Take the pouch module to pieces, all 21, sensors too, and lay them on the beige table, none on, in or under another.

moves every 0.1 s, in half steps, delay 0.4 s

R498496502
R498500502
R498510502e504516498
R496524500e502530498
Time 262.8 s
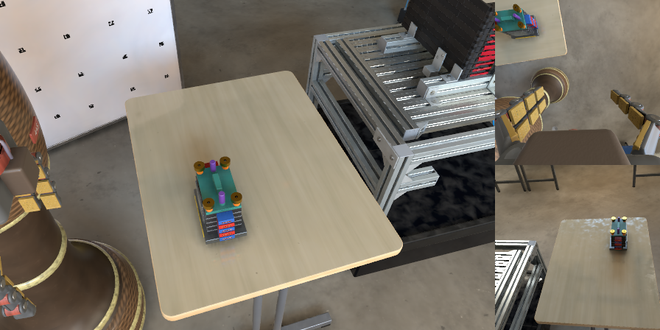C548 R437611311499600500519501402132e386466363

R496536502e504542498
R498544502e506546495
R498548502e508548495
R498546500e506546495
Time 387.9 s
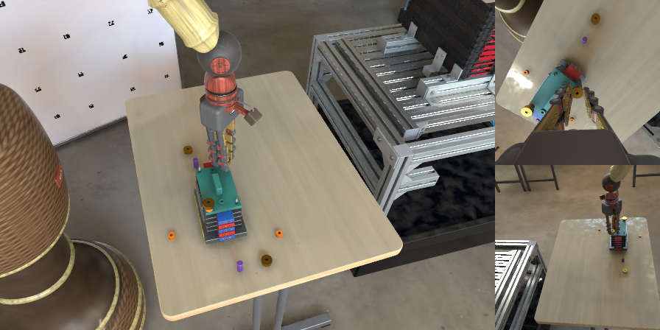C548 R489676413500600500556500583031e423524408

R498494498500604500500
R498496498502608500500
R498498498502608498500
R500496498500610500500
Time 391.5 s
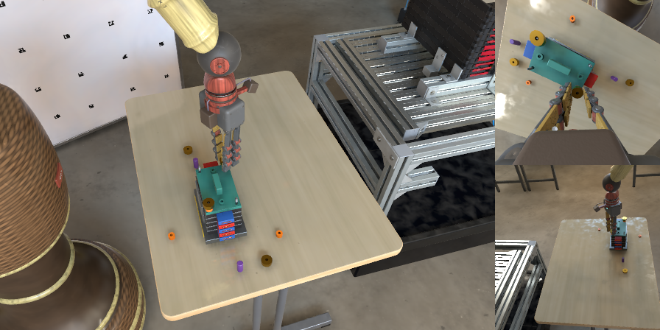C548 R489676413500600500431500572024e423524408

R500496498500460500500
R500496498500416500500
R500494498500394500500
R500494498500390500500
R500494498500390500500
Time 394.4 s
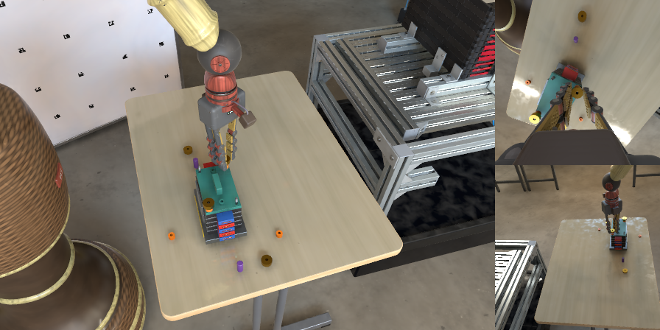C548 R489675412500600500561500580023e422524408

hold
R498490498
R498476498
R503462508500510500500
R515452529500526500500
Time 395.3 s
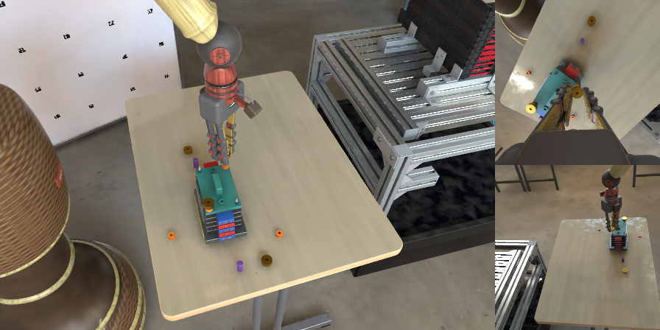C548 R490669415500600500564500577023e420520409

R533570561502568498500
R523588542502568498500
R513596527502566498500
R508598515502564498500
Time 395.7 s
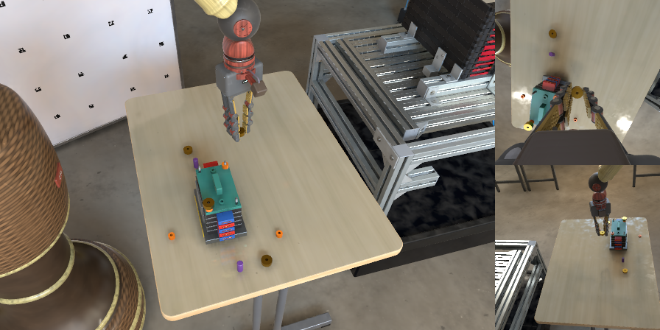C548 R500671433499600499591501542023e426527418

R503590508502556498500
R500574502502548498500
R500556498502536498500
R500536496
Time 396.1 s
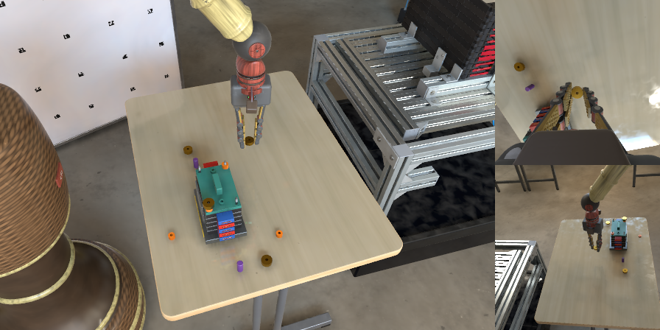C548 R504691440499600499600501494023e436543424

R498518496
R498504496500500498500
hold
hold
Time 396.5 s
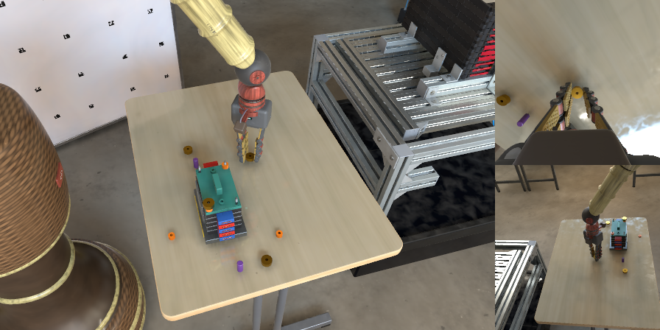C548 R504705441499600500595501468023e440553425

R498498498
hold
R498498498500500500513
hold
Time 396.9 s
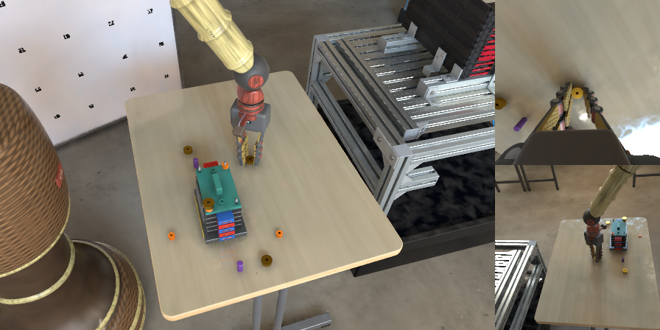C548 R504706440500600499595500468023e440553425

hold
hold
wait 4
R498494498
R498478498
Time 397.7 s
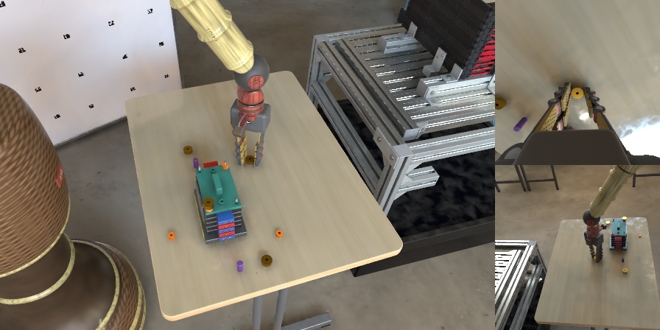C548 R504706440500600499595500468036e440554425

R498454498502502500500
R498428498502514500500
R497410494500528500500
R495400488500542500500
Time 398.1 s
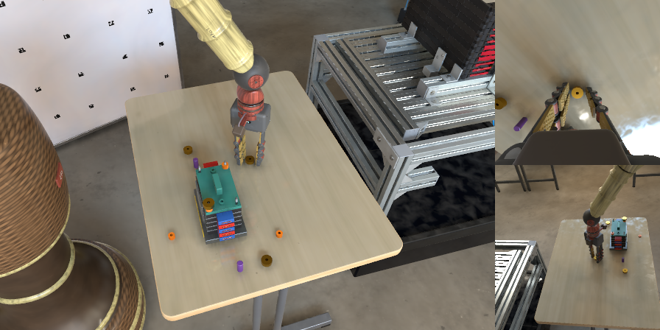C548 R504705440500600499595500468036e440552425

R490400483500554502500
R485406469500562502500
R477416454500568502500
R465440435500570502500
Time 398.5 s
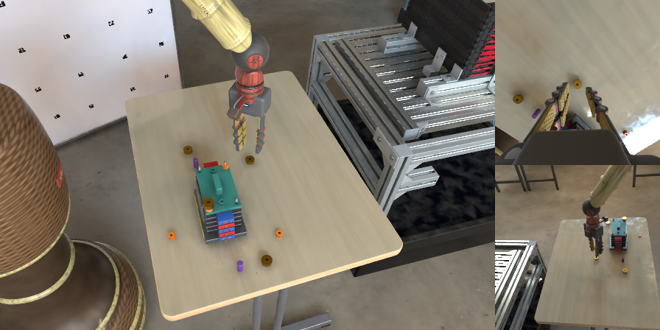C548 R504687440501600500587499451036e434539423

R457470422500570502500
R455492418500568502500
R460500428500564502500
R468502443500556500500
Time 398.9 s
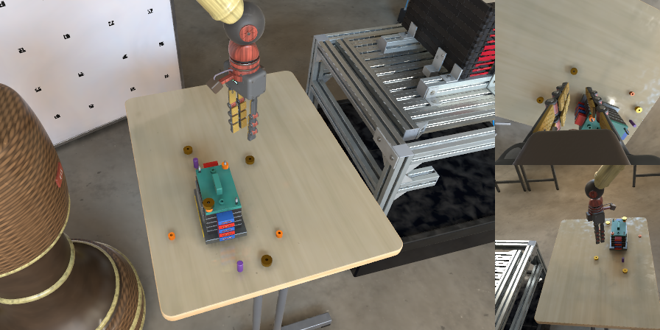C548 R499670431501600500553500415036e425526417

R475500458498546500500
R485500475498528500500
hold
hold
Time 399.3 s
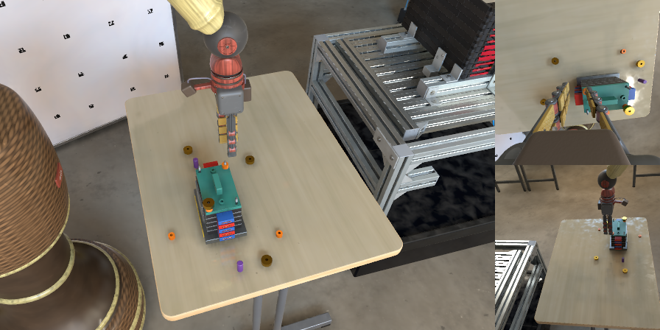C548 R490670416500600501508501400036e420521409

hold
R498516498500500500493
R498536498
R498542498
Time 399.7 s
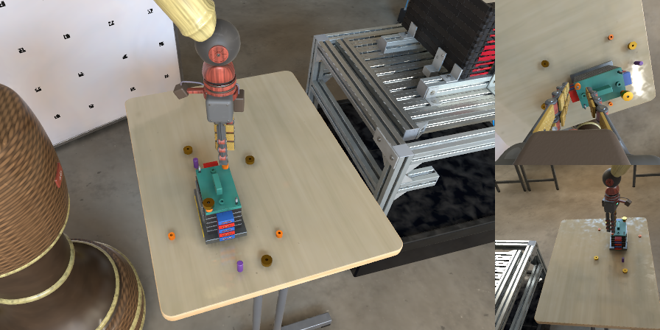C548 R489670413500600500496500400036e420521407

R500530498500502500500
R498514498
hold
hold
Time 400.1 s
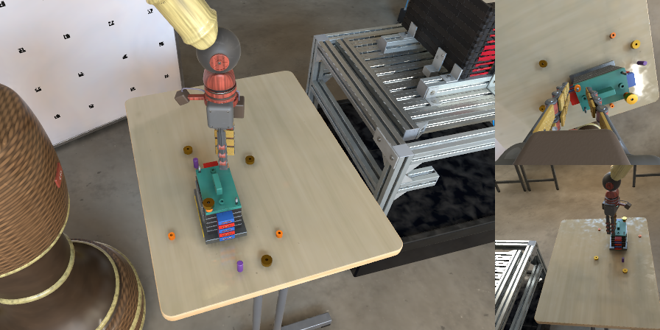C548 R489677412500600500496500400036e423525408

hold
hold
R498498500500500500481
hold
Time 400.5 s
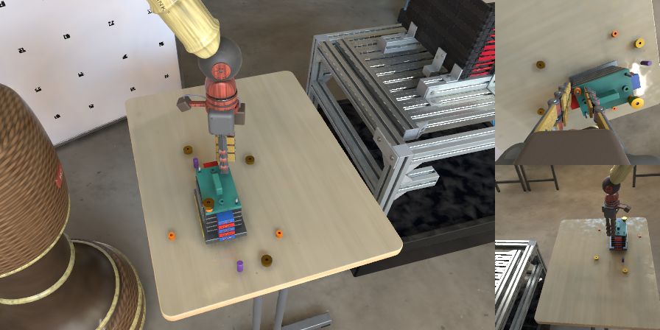C548 R489679412500600500495500400029e424526408

hold
hold
hold
hold
R498496498500500500494
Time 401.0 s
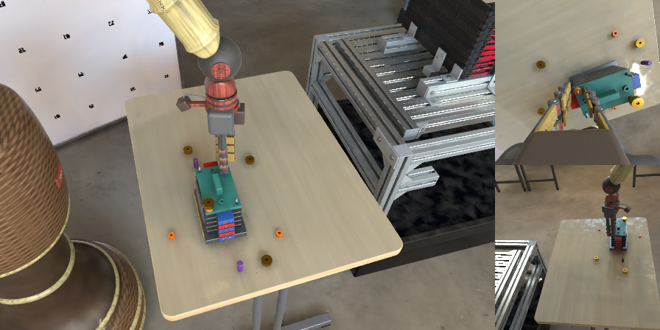C548 R489679413500600500495500400025e424526408

hold
R500492498
R500468498
R502442502502502500505
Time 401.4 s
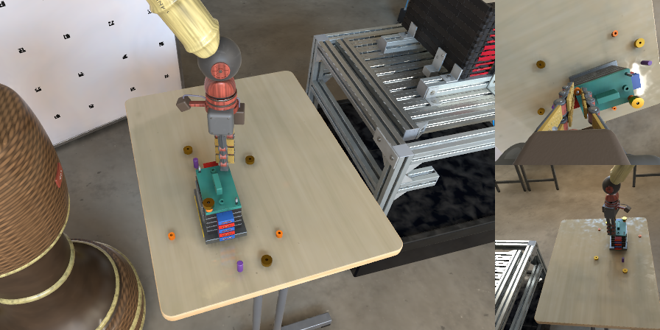C548 R489679412500600500495500400014e424526408

R518434514502518500500
R539448528500538500500
R565474545500550502500
R578500554500558500500
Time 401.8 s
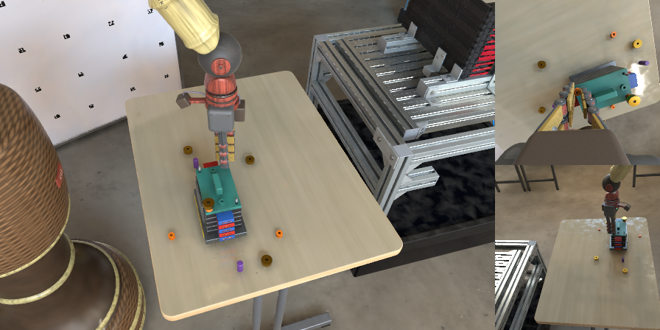C548 R489673413500600500494500400013e421522408

R567534547500564500500
R548562535502566498500
R524584516502568496500
R506594503502566496500
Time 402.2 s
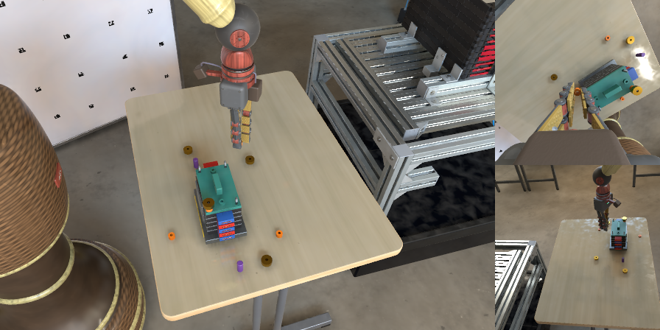C548 R502667421499600499460499408013e426525412

R498598498502564496500
R498594498502560498500
R496580498502550498500
R496562498500538498500
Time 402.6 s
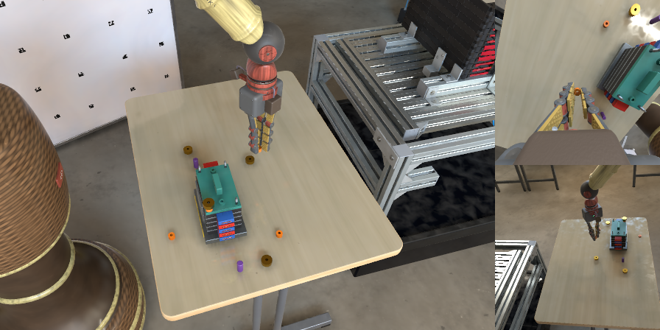C548 R509684426499600500421499439013e436539415

R496538496500522498500
R498522498
R498508498
hold
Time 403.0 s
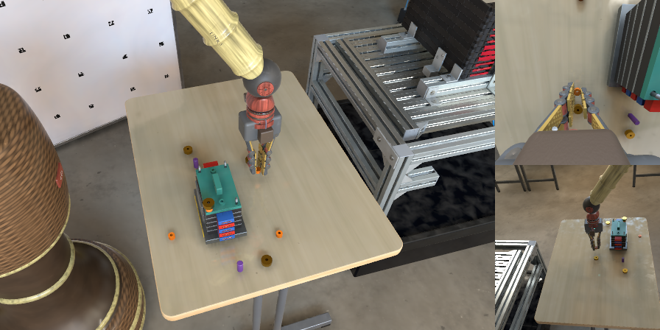C548 R509703426499600500404499473013e442552416

hold
hold
hold
hold
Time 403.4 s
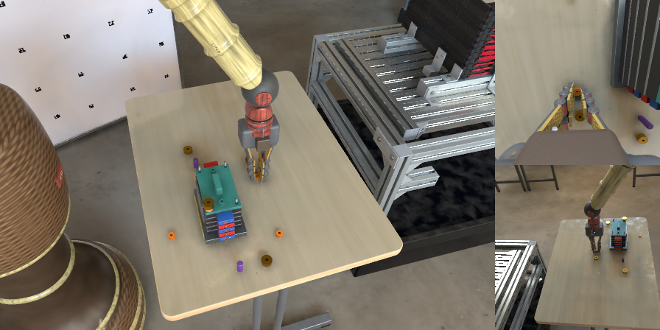C548 R509706426500600500403500476013e443554417

R500496498
hold
hold
hold
R498496498500500500523
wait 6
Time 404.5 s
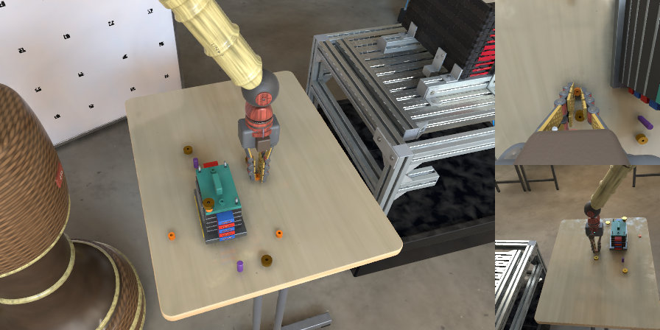C548 R509706426500600500403500476016e443554416

hold
R498484498
R498464498
R500436498500506500500
